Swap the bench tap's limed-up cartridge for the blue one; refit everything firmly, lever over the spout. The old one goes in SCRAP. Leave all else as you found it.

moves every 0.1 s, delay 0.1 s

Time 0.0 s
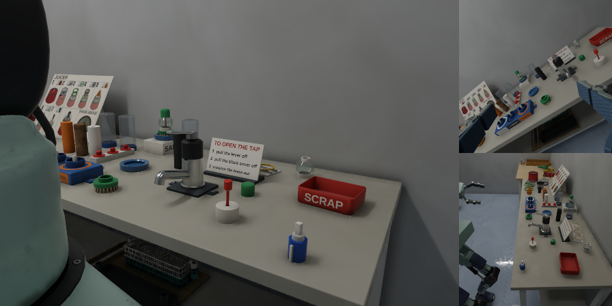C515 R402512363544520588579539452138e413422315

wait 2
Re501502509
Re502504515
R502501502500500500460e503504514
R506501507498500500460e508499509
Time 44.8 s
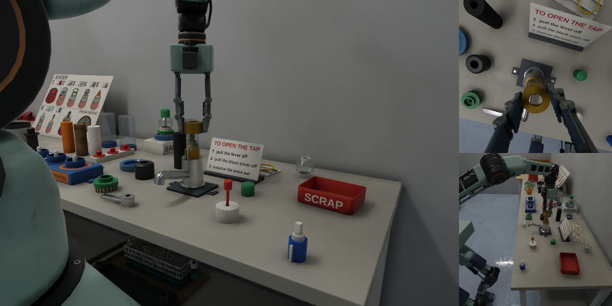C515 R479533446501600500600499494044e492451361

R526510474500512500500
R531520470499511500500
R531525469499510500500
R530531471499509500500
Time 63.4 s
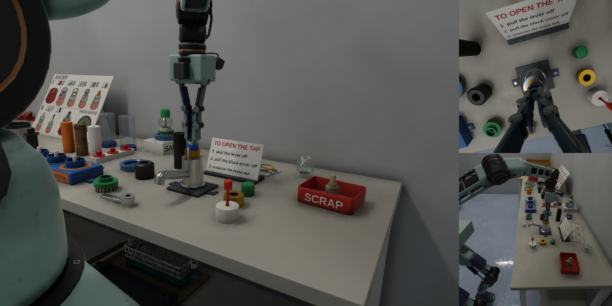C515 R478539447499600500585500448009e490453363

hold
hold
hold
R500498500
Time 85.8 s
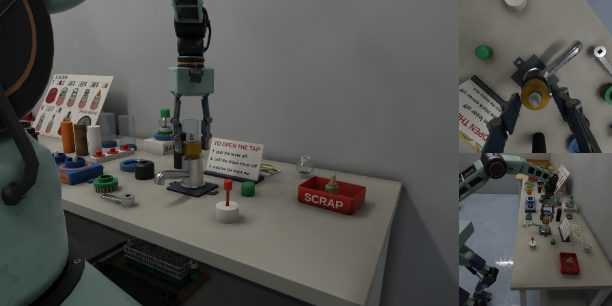C515 R477547448500600500413500451057e479450365

R500500500501447500500
R500499499500447500500
R500500499500446500500
R501501500500447500500e514508500
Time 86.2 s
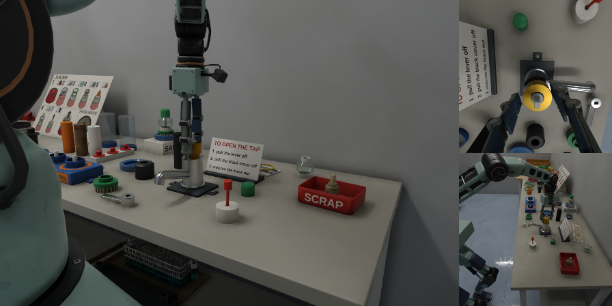C515 R477546448500600500484500401057e484451365

R501501500500447500500
R501500500500447500500
R499500500500447500500
R500500500501448500500
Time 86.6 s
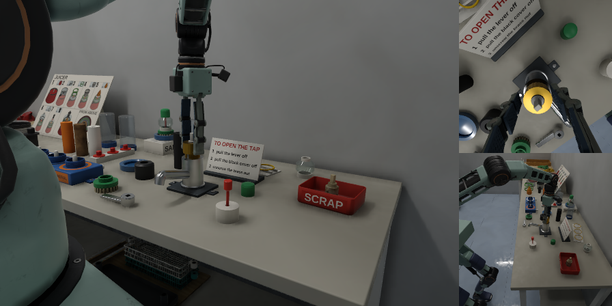C515 R477547448500600500561500421057e489455364

R500501500500448500500
R500501499500456500500
R499500500500474500500
R500500500500489500500
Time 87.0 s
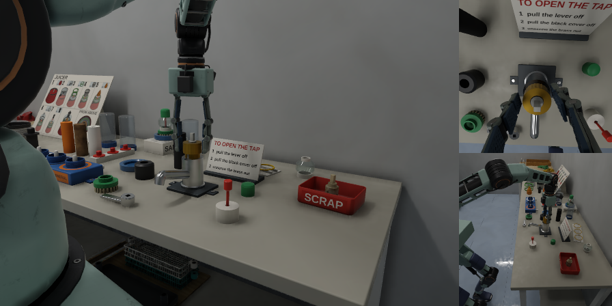C515 R477547448500600500598500482057e492457364

R501500500500497500500
hold
hold
R500500500500500500476
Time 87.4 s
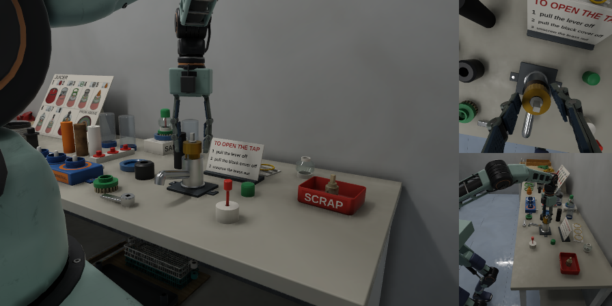C515 R477547448500600500600500492057e493457364

hold
hold
hold
hold
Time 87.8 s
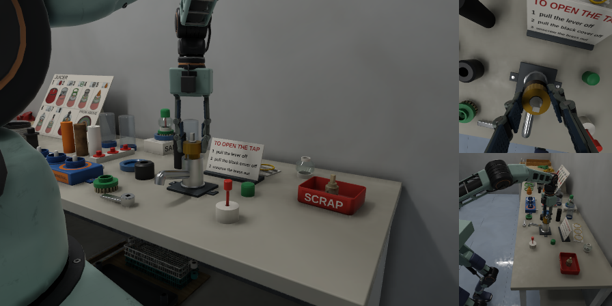C515 R477547448500600500600500492045e493457364

hold
hold
hold
R499500500500514500500
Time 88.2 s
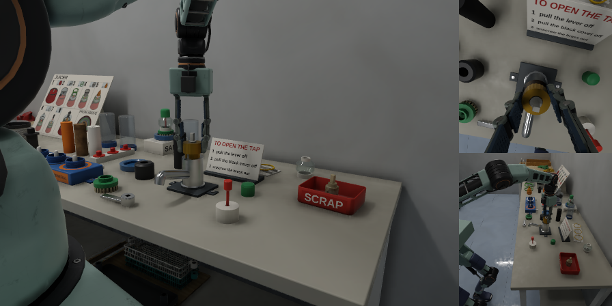C515 R477547448500600500600500492044e493457364

R499500500500529500500
R499500500500541500500
R499500501500548500500
R498500501500551500500
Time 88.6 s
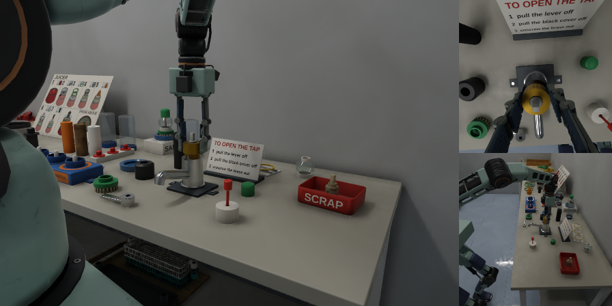C515 R478547448500600500590500456044e491456364

R498500501500552500500
R497500502500551500500e492496500
R497500502500552500500
R497500503500551500500
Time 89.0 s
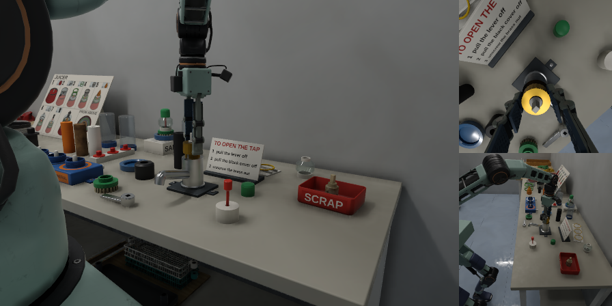C515 R478547447500600500533500405044e487453364

R497500503500552500500
R496500504500552500500
R496499505500553500500
R497499505500551501500
